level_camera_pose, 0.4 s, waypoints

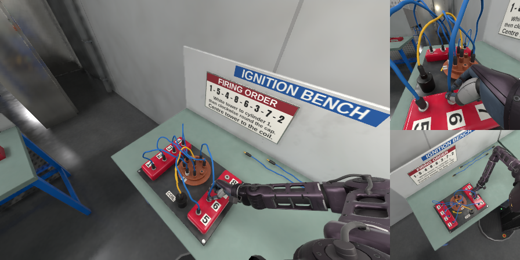R 65 643 245, -61 76 -22, -28 5 96, 2, tips 17 28 105, 14 49 105, 5 37 57, -8 35 51, -18 34 46. Base. Camera 1569, 0 71 70, 100 0 0
R516661311439576478472505596002t500500500i500500500m500500500r500500500l500500500 B500500500

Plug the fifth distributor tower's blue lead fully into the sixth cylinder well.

R517664311440577478472505596000t497509497i501492497r500500501l500500499
